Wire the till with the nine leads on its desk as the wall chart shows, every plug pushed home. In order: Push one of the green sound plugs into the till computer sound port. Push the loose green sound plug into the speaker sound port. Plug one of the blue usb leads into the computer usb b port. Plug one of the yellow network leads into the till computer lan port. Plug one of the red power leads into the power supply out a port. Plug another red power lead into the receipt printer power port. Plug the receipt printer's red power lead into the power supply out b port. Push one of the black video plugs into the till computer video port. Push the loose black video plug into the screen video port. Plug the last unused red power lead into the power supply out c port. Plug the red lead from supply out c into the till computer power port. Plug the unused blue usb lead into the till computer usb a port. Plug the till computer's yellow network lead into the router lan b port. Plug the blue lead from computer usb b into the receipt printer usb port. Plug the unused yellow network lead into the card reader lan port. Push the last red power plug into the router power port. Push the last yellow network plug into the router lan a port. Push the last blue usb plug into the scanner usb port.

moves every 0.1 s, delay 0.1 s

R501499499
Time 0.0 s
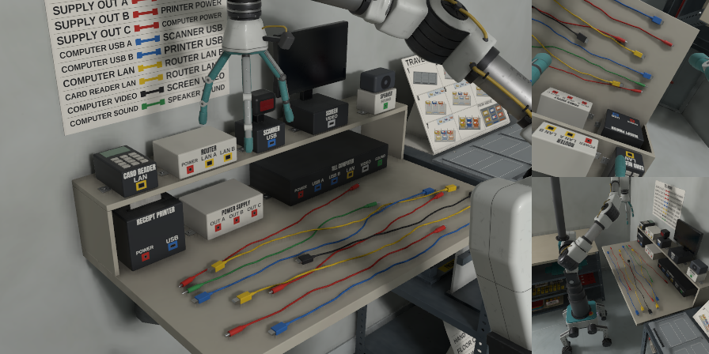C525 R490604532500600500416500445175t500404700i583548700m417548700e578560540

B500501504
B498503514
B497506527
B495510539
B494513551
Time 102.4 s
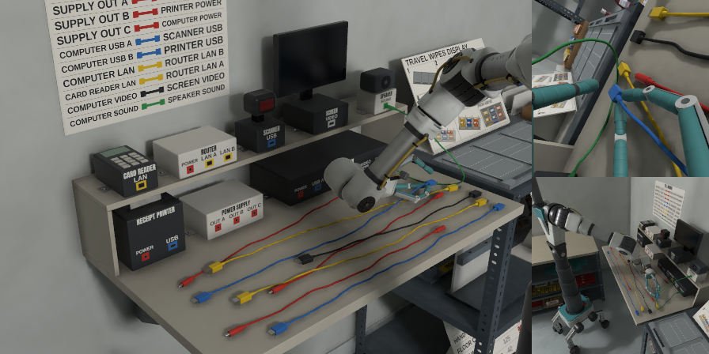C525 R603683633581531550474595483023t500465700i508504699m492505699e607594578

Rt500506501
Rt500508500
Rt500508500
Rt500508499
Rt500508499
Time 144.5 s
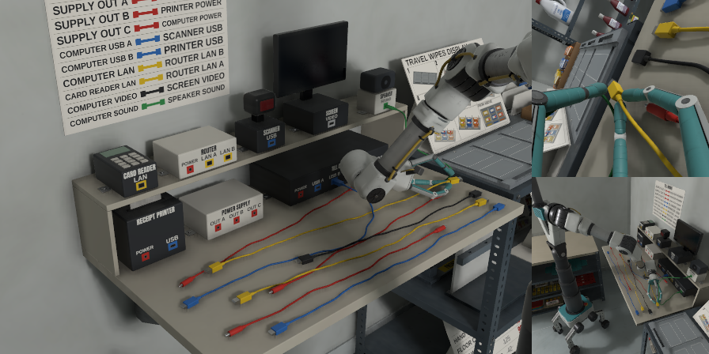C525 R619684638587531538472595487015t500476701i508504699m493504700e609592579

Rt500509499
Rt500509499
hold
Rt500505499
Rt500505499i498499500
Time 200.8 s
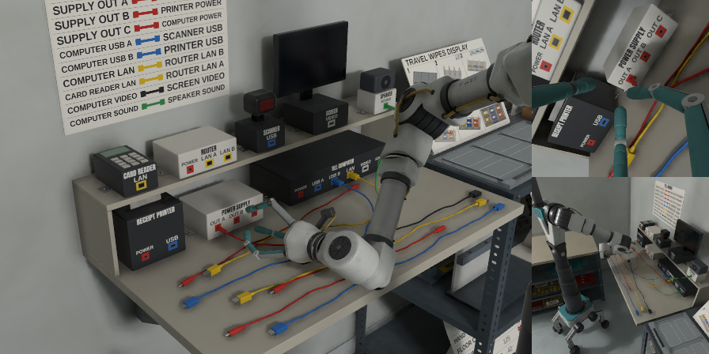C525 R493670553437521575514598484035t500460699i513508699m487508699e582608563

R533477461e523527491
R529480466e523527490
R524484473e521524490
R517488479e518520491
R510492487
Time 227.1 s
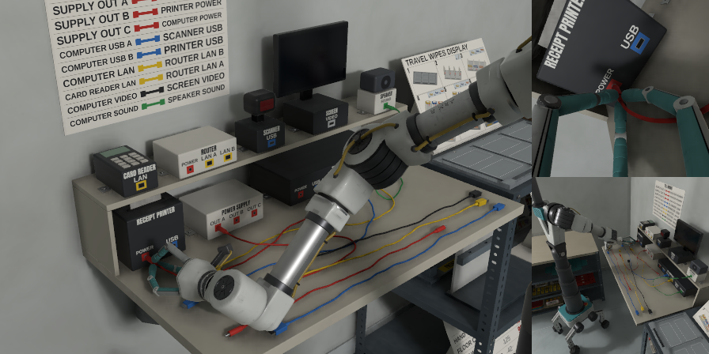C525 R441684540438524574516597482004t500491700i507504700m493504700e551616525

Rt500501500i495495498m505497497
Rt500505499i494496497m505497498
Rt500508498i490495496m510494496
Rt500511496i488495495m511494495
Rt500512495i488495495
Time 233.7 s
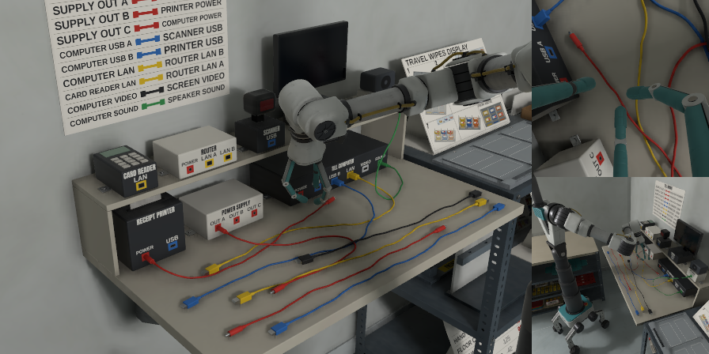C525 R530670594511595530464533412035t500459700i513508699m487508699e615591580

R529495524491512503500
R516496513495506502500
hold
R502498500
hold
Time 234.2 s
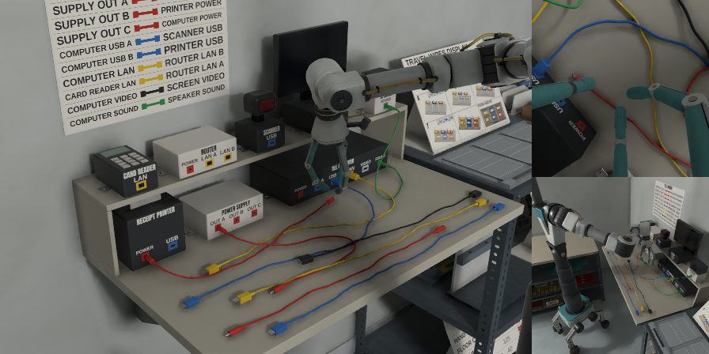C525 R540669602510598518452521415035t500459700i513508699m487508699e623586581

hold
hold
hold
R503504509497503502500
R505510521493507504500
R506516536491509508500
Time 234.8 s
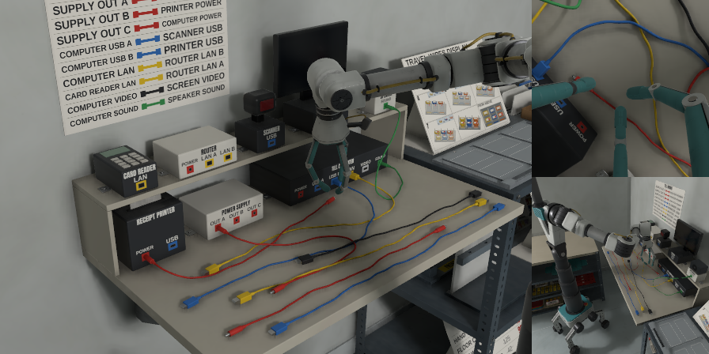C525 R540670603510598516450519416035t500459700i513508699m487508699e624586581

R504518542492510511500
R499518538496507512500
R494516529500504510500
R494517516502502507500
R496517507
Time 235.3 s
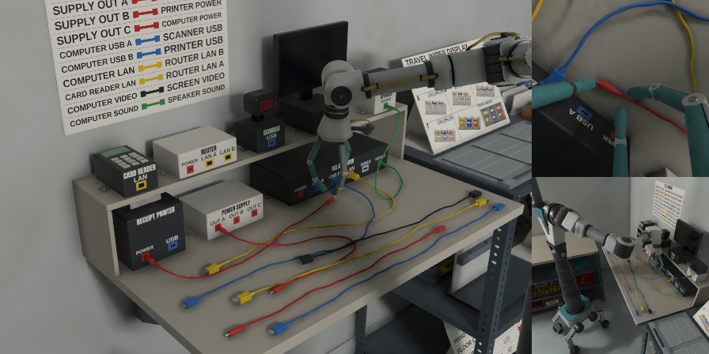C525 R539679619496600508439504421035t500459700i513508699m487508699e626587581

R499512501
R500506499501500501500
hold
hold
hold
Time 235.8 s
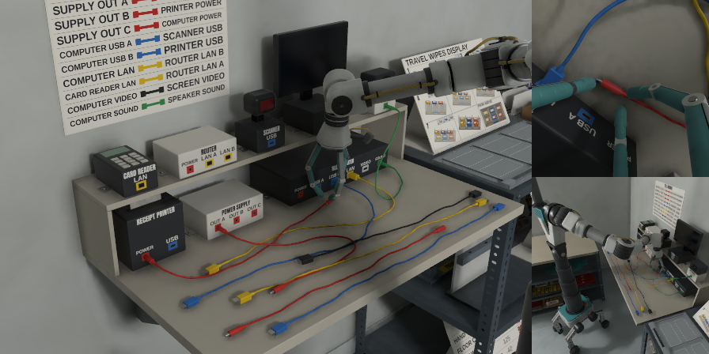C525 R538683620494599509439504421035t500459700i513508699m487508699e626588581

R500502498500500504500
R499507498500500507500
R500508498
R500508498
R500505499
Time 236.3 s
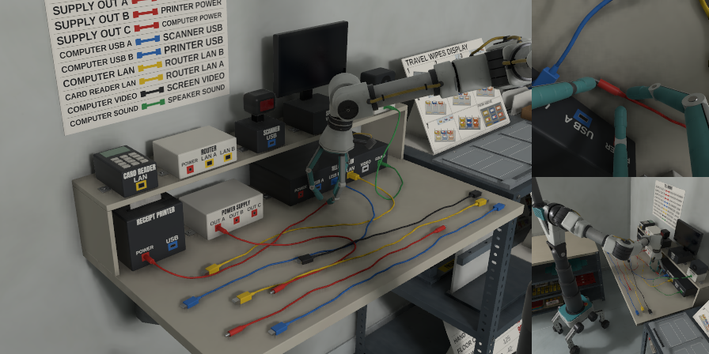C525 R538685620489599509439500421035t500459700i513508699m487508699e629588581

R500505498
R501502499501500501500
R501501498t500501500
Rt500502500
Rt500503500
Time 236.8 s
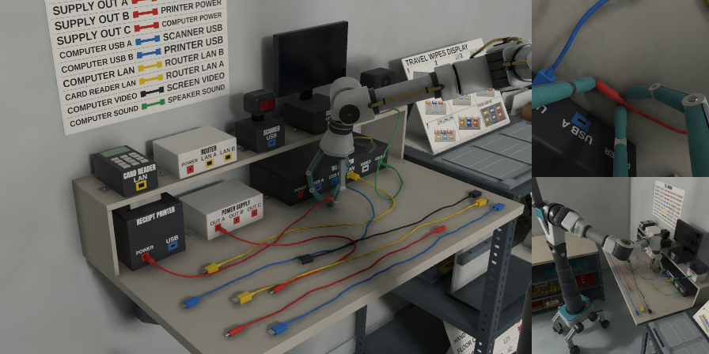C525 R537687620488599510439500421035t500459700i513508699m487508699e629588580

Rt500503500
hold
hold
Rt500499499i494497500m506496500
Rt500498499
Rt500496500
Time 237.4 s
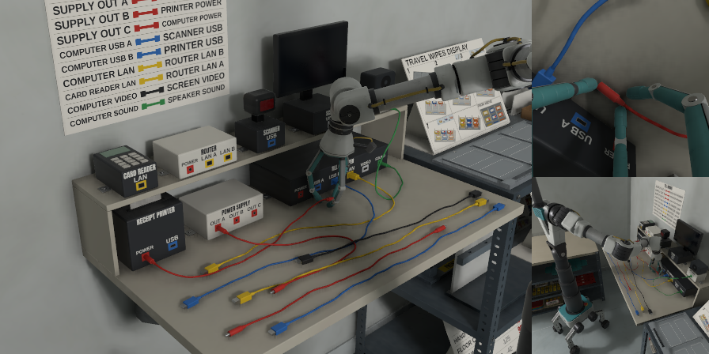C525 R537687620488599510439500421032t500461699i512507699m488507700e629588580

Rt500496501
Rt500497502
Rt500501501
Rt500503500
Rt500504499
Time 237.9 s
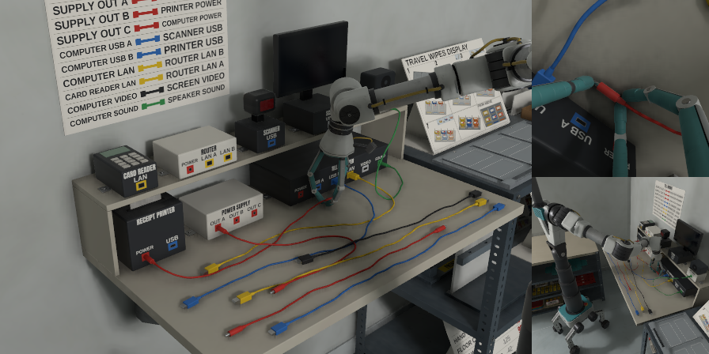C525 R537687620488599510439500421028t500457700i508505699m492504700e629588580

Rt500504498
Rt500502499
hold
Rt500499501
hold
R500498498500500499500
R500498498503501497500t500499500
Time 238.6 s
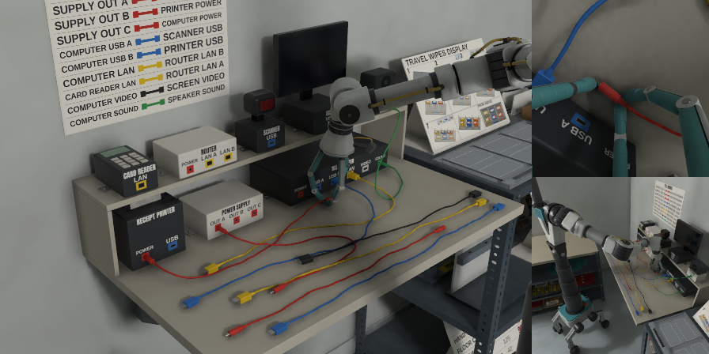C525 R537687620488599510439500421026t500460700i508505699m492504700e629588580

R499497497506501494500e489503500
R498497496510502490500
R497496495512502487500
R496497494514503485500
R496497494515502485500
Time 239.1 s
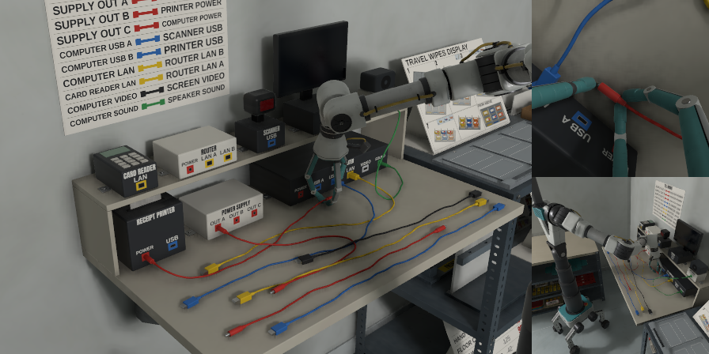C525 R537687620503597523438520424026t500459700i508505699m492504700e621592580

R496497495516502485500
R497497495516502485500
R496498495516502485500
R496498495516502485500
R497499496516502484500
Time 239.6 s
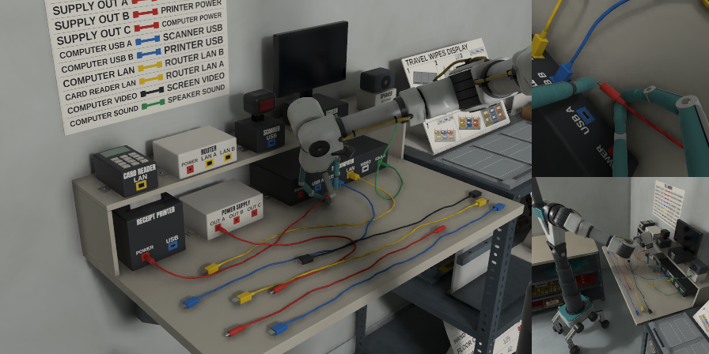C525 R537686619526586544444550434026t500459700i508505699m492504700e607600576

R497498496516502484500
R497499495515501484500
R497499495515501485500
R498500496516501485500
R498501496516500485500
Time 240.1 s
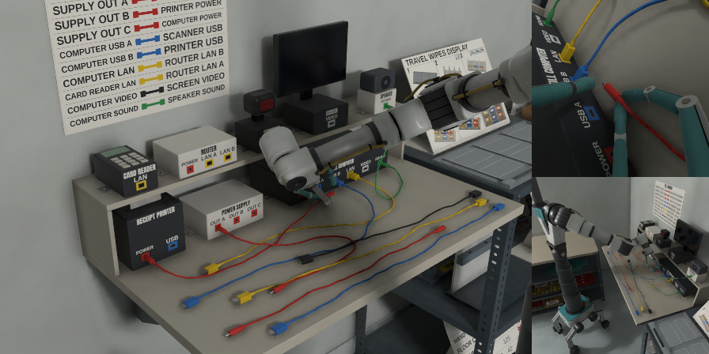C525 R537685619543568559456573448026t500459700i508505699m492504700e594606570

R498501496516500485500
R498500496515500486500
R499499497510500490500
hold
hold
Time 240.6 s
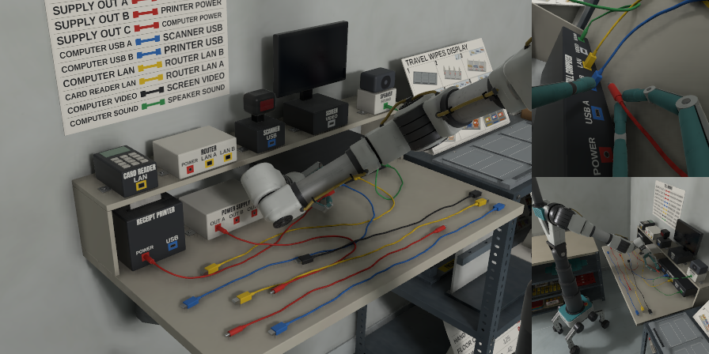C525 R537684619555545570473590465026t500459700i508505699m492504700e580612559

hold
hold
hold
R500499498505500496500
R500498497510500493500
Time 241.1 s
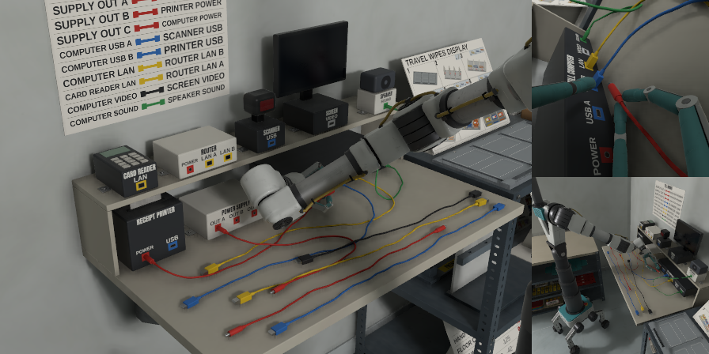C525 R537684619556543571474590466026t500459700i508505699m492504700e579613558

R498498495513500490500
R498497495513500491500
R499497496509500493500
hold
R501497499502499499500
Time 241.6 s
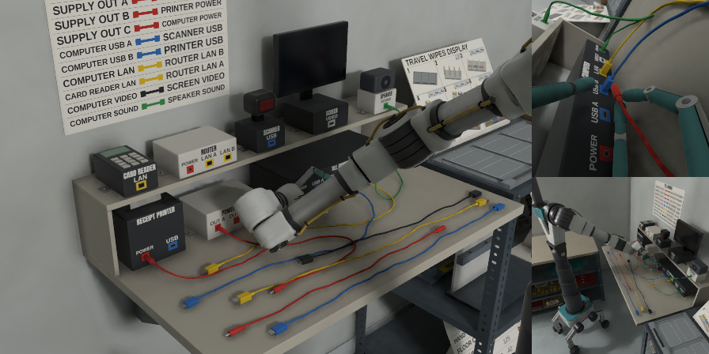C525 R536682618560524576486597481026t500459700i508505699m492504700e571618548

hold
hold
hold
Rt500509500
Rt500505501
Rt500505501
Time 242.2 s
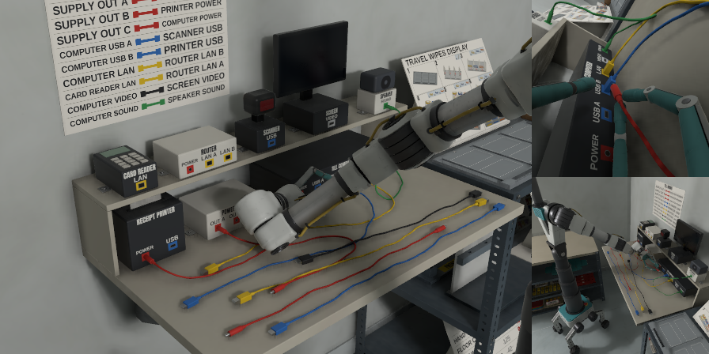C525 R536682619559524577486597481023t500464700i508505699m492504700e571618549

Rt500506501
R501498498
Rt500507500
Rt500508500
Rt500508500
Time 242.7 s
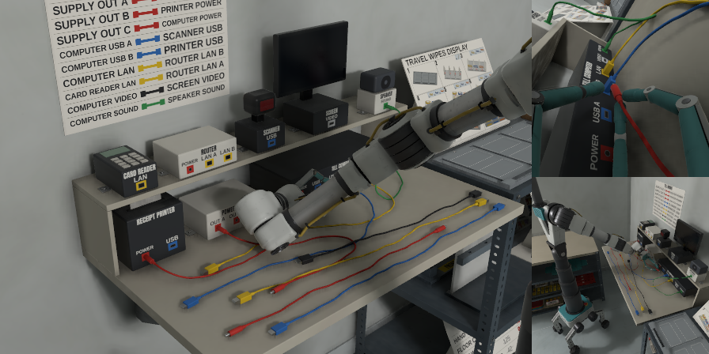C525 R536682619559524577486597481018t500472701i508505699m492504700e571618549

Rt500508500
Rt500509499
Rt500509499
hold
hold
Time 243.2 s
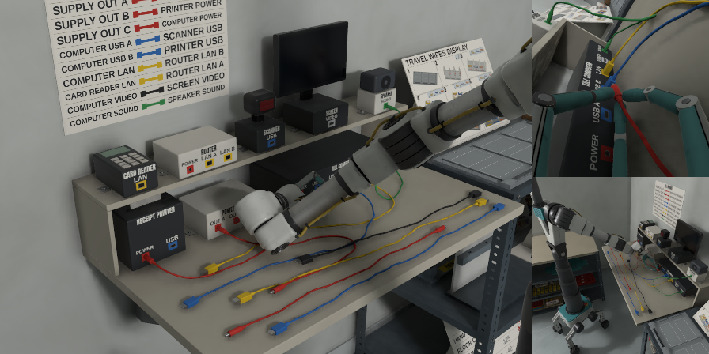C525 R536682619559524577486597481008t500486700i508505699m492504700e571618549

Rt500506499i497497500m503498500
Rt500508499i496496501m505497500
Rt500508499m507496499
Rt500509498i495494500m507494498
Rt500509497i493492497m508492496
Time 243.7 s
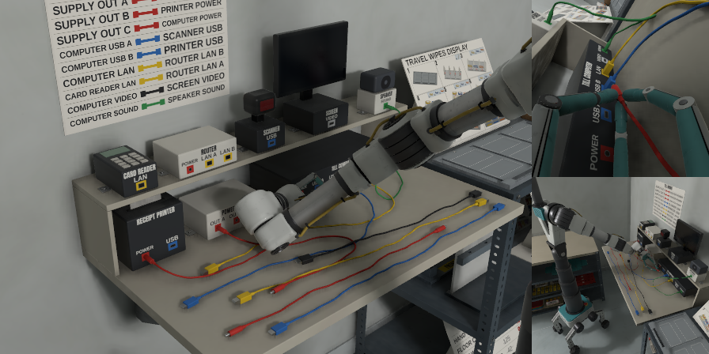C525 R536682619559524577486597481006t500490701i508505701m493505701e571618549

Ri493493496m506493496
Rt500504497i495495497m504493497
hold
hold
hold
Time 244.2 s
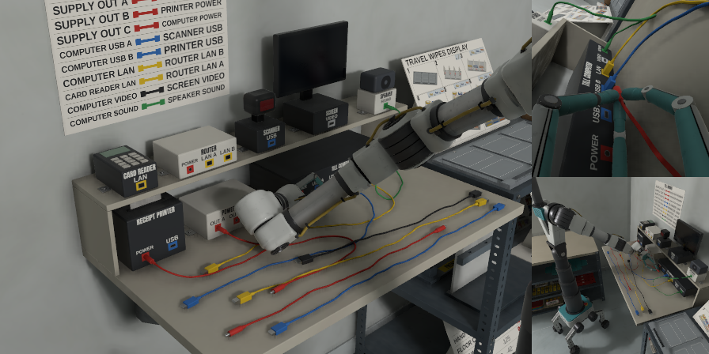C525 R536682619559524577486597481004t500491699i508503701m494502700e571618549

hold
R500490497
R498483495
R493478490e498487509
R490479485e487474511
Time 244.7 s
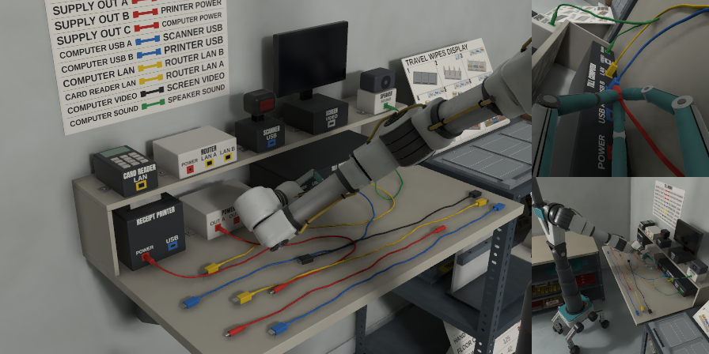C525 R536679618559524577486597481004t500491699i508503701m493502700e572617550

R489482484e481470509
R492486486e482474505
Re488486500
R499496495
hold
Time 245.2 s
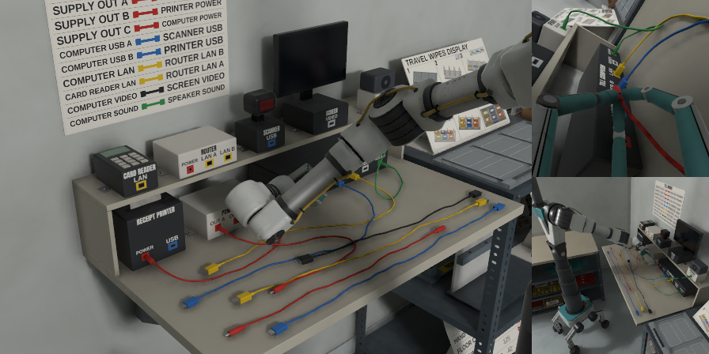C525 R532673613559524577486597481004t500491699i508503701m493502700e567607554

hold
R501496493500495500500e500488509
R502493487500490500500e504477518
R504490481500484500500e507468525
R506490476501480500500e509468524
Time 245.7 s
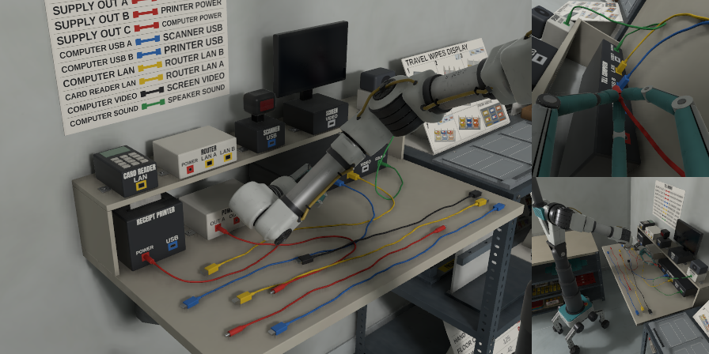C525 R531672610551524583488597480004t500491699i508503701m493502700e568600559

R507489474501478500500e509470521
R507489474501478499500e508473517
R505489474501478499500e508477514
R503490474501477499500e506481511
R499492474501477500500e506486509
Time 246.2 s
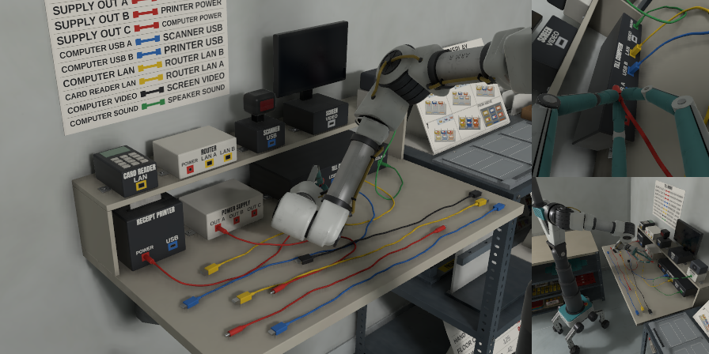C525 R531668600519522596496598478004t500491699i508503701m493502700e572588567

R495493474501477500500
R490495475501478500500e509498506
R486497475501477500500e514506506
R483499474501477500500e518513506
R482500474501476500500e520514506
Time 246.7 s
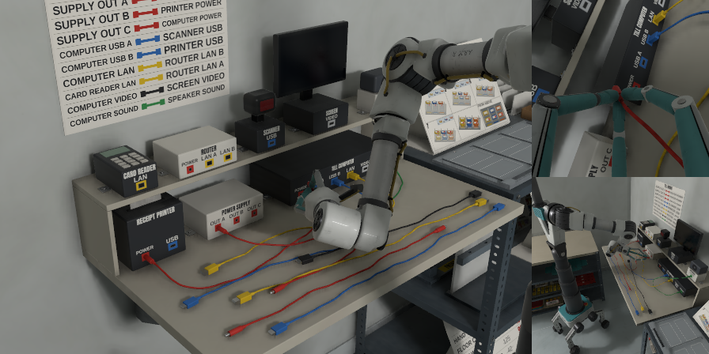C525 R524666589484522596504598479004t500491699i508503701m493502700e576587570

R481499475502476500500e521513506
R479500474502476501500e521514505
R473506472502477501500e518518502
R466514470501479501500e514525497
R461522471501483501500e509533489
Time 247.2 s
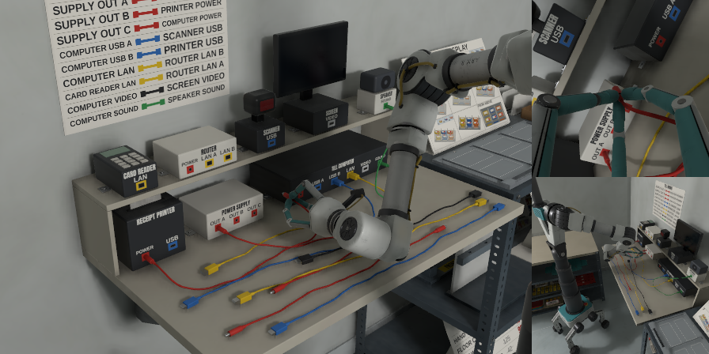C525 R510668577453520586510598483004t500491699i508503701m493501700e583595571

R461528476501488500500e505538483
R465529486e502534482
R472527497500496500500
R478523505
R484518509
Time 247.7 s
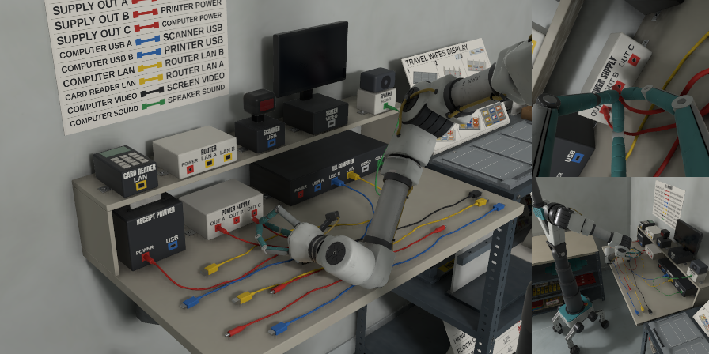C525 R496680571444519580512598485004t500492699i509503701m493501700e583607564

R491511507
R496504504
hold
hold
hold
hold
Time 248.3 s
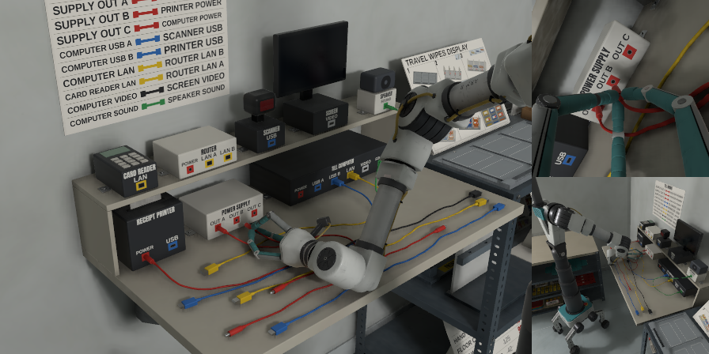C525 R492684574443519580512598485004t500492699i509503701m493501700e582609562

R501499498e493494501
Re485488500
Re479483499
Re477481498
Re481484497
hold
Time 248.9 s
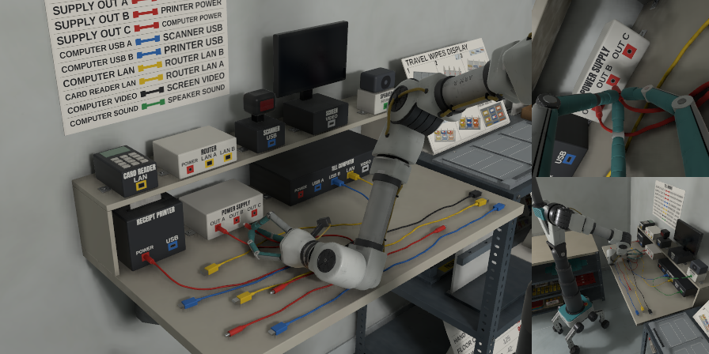C525 R492684574443519580511598485004t500492699i509503701m493500700e576604562

R501498500
hold
hold
hold
R496498504e504501502
R493497509499501500500e509503504
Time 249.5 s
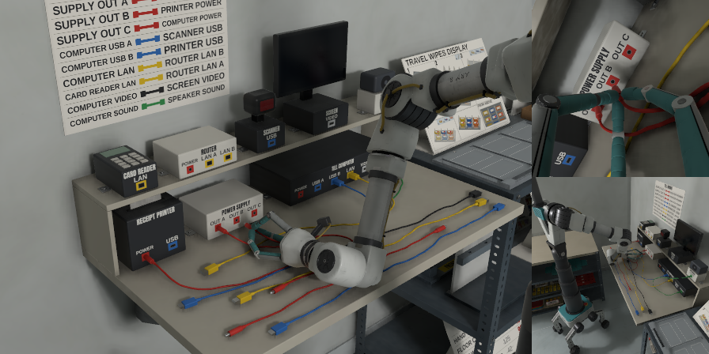C525 R492684574443519580512598485004t500492699i509503701m493500700e573602561

R492497511e510505504
R493498508e509505503
R496499504
R498499501500500500500
hold
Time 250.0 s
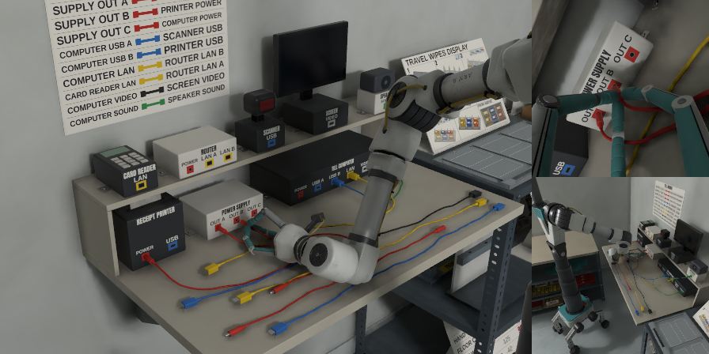C525 R489684578444520580512598483004t500492699i509503701m493500700e576604562

hold
R500499500
R499500501e505505500
R499501501e507508500
R498501501e508509500
R498500501e507507500
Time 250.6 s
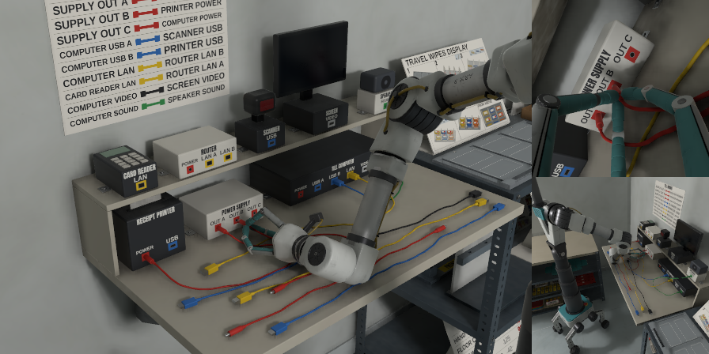C525 R489684579444520580512598483004t500492699i509503701m493500700e578606562

R497499501e507506500
R498498502e507505501
R499496503500499500500e508503503
R501496503499495499500
R501496502497491498500
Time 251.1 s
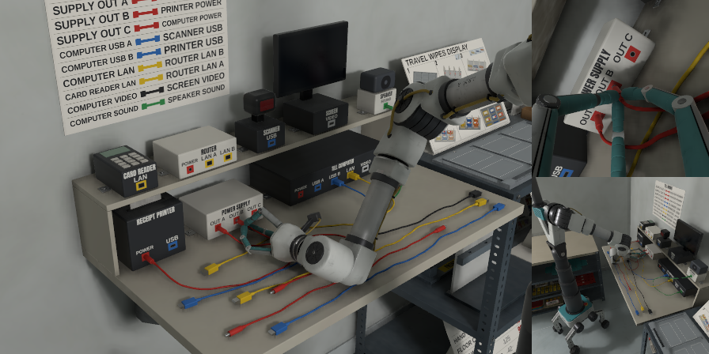C525 R488684580444520580512598483003t500492699i509503701m493500700e580607563

R502497502497492498500
hold
R500498500500498500500
hold
hold
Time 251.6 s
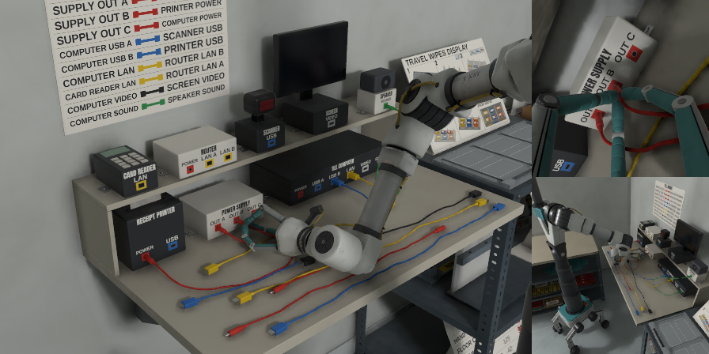C525 R488684580438524574515597481003t500492699i509503701m493500700e584604567

R499499500
R498499500
R497499500
R497499501
hold
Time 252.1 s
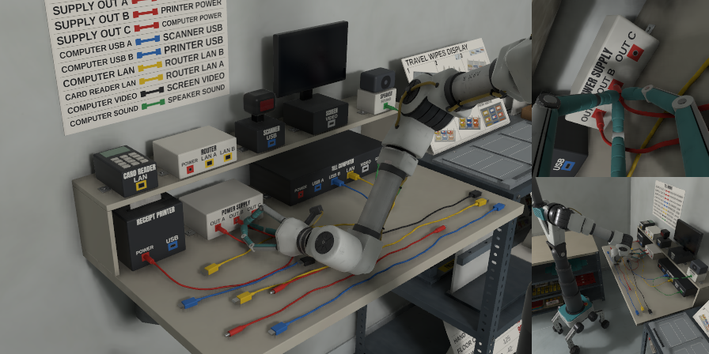C525 R488684580437524574515597482003t500492699i509503701m493500700e584604566

R498499501
hold
hold
Rt500503501i494499497m506503497
Rt500504501i493500497m507505497
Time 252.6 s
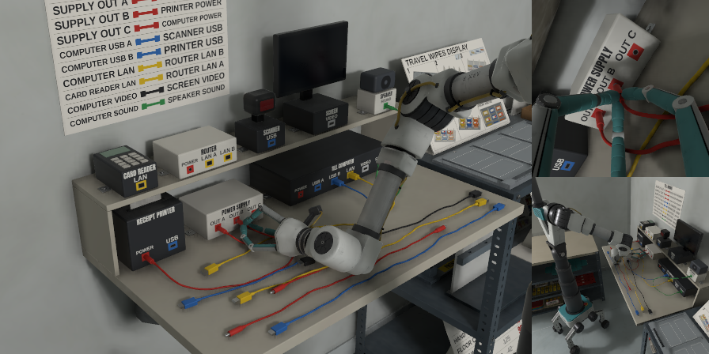C525 R487684580437524574515597482003t500492698i509504701m493500700e584604566

Rt500504501i491499496m508506497
Rt500502502i488495496m511502496
Rt500499502i490492496m513498495
Rt500496502i491490496m512496496
hold
